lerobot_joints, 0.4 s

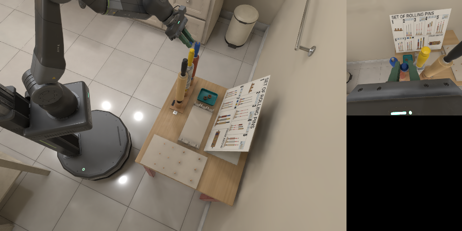R joints -22 40 82 -60 47 -83, 712 72 377, 59 -45 -67, -61 -79 0, 20. Torso joints 486. Base. Camera 454 -541 1092, 13 36 -92, 97 -24 4
{"j1.pos": -21.7, "j2.pos": 39.6, "j3.pos": 81.8, "j4.pos": -59.6, "j5.pos": 47.4, "j6.pos": -82.5, "grip.pos": 18, "t1.pos": 486.4, "forward.pos": 0.0, "left.pos": 0.0, "turn_left.pos": 0.0}

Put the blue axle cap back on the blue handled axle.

{"j1.pos": -21.4, "j2.pos": 43.3, "j3.pos": 72.0, "j4.pos": -55.2, "j5.pos": 50.0, "j6.pos": -90.0, "grip.pos": 0, "t1.pos": 486.4, "forward.pos": 0.1, "left.pos": 0.1, "turn_left.pos": 0.0}
